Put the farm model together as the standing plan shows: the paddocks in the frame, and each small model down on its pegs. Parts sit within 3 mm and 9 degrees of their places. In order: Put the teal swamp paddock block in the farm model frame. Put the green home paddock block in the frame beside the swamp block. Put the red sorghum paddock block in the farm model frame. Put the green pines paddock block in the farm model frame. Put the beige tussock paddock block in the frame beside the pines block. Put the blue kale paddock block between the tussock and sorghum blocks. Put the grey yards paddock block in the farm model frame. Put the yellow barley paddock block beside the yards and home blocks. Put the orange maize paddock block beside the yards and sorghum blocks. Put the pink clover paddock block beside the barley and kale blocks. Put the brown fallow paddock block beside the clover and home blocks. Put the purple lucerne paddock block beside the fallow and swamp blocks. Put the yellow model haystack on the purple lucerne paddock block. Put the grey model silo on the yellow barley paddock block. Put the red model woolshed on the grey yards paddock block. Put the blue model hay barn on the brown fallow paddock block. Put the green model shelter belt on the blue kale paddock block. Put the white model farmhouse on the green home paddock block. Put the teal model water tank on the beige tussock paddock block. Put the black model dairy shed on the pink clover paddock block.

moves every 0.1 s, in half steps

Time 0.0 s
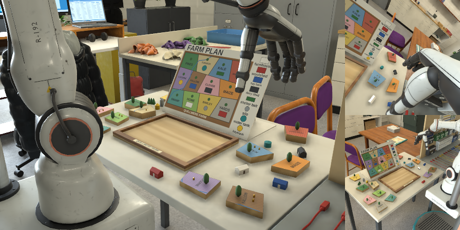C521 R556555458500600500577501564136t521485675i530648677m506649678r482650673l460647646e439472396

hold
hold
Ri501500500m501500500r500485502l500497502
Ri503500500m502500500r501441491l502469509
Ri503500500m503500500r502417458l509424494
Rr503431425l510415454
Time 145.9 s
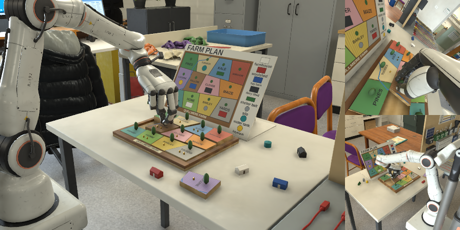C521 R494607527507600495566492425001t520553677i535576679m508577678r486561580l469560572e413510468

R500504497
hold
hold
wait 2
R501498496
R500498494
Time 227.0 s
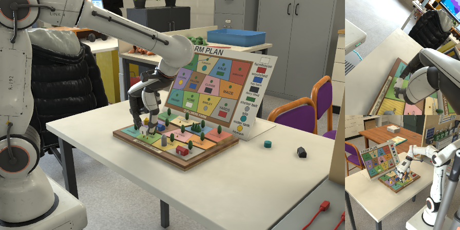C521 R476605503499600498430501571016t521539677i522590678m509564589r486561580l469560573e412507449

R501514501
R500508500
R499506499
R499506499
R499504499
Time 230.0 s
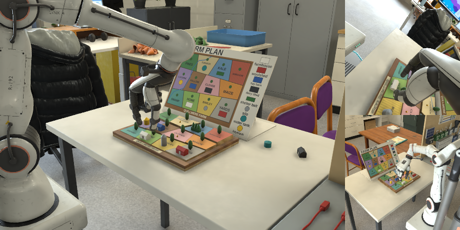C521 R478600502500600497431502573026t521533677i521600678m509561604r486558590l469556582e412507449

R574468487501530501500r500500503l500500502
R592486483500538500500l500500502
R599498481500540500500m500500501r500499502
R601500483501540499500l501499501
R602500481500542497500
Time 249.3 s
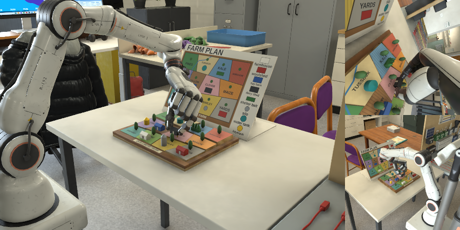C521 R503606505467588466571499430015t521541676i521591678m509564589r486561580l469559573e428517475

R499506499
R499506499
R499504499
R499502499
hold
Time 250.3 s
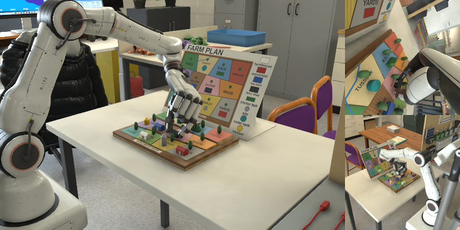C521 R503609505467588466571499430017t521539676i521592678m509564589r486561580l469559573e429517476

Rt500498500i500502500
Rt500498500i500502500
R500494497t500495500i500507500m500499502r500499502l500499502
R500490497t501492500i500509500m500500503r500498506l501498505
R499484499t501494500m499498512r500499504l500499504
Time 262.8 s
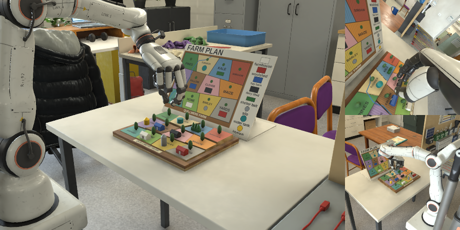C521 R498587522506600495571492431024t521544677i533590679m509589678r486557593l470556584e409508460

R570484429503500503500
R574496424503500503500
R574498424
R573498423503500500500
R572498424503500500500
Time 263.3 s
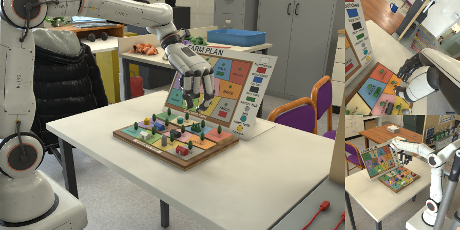C521 R520585500501600498572498431024t521544677i533590679m509589678r486557593l470556584e411508456

R570500429503500500500
R564502434
R553504445501500499500
R533510465
R517510480
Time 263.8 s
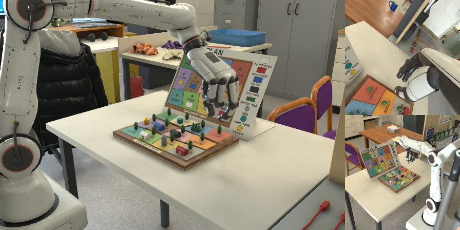C521 R534587486500600500572500431024t521544677i534590679m509589678r486557593l470556584e417508455

R507506493
hold
hold
hold
R499498499
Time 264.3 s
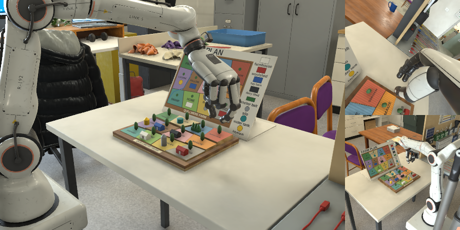C521 R534587485501600499572499431024t521544677i534590679m509589678r486557593l470556584e417509455

hold
hold
hold
hold
hold
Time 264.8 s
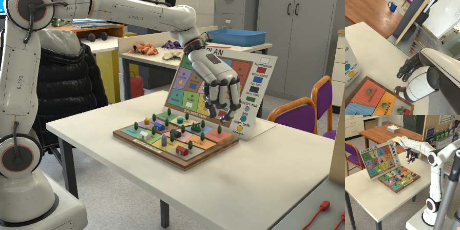C521 R534587485501600499572499431024t521544677i534590679m509589678r486557593l470556584e417509455

done
